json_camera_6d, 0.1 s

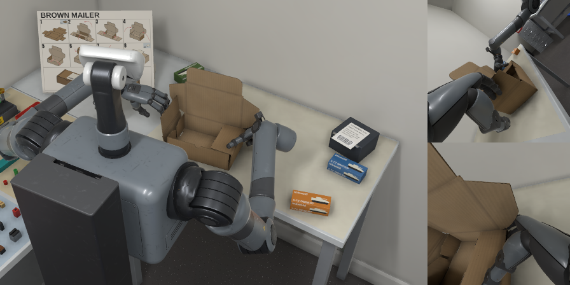R 74 -15 1773, -83 27 48, 37 -37 85, 77, tips 17 -24 116, 28 96 126, 6 44 75, -13 40 67. L -196 -98 1787, 41 54 74, -89 6 45, 51, tips 16 -13 123, 27 -81 124, 6 -81 125, -16 -81 121. Base. Camera 2035, 2 -74 -67
{"right": {"position": [0.074, -0.015, 1.773], "rotation": [-0.408, -0.888, -0.212, 0.371, -0.373, 0.851], "gripper": 0.077, "thumb": [0.017, -0.024, 0.116], "index": [0.028, 0.096, 0.126], "middle": [0.006, 0.044, 0.075], "ring": [-0.013, 0.040, 0.067]}, "left": {"position": [-0.196, -0.098, 1.787], "rotation": [-0.197, 0.842, -0.502, -0.889, 0.062, 0.454], "gripper": 0.051, "thumb": [0.016, -0.013, 0.123], "index": [0.027, -0.081, 0.124], "middle": [0.006, -0.081, 0.125], "ring": [-0.016, -0.081, 0.121]}, "base": [0.000, 0.000, 0.000]}

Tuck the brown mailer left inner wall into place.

{"right": {"position": [0.076, -0.007, 1.779], "rotation": [-0.425, -0.876, -0.230, 0.366, -0.398, 0.841], "gripper": 0.062, "thumb": [0.001, -0.016, 0.117], "index": [0.027, 0.093, 0.126], "middle": [0.006, 0.045, 0.075], "ring": [-0.013, 0.040, 0.066]}, "left": {"position": [-0.169, -0.095, 1.780], "rotation": [-0.185, 0.852, -0.490, -0.886, 0.071, 0.459], "gripper": 0.051, "thumb": [0.016, -0.013, 0.123], "index": [0.027, -0.081, 0.124], "middle": [0.006, -0.081, 0.124], "ring": [-0.016, -0.081, 0.121]}, "base": [0.000, 0.000, 0.000]}
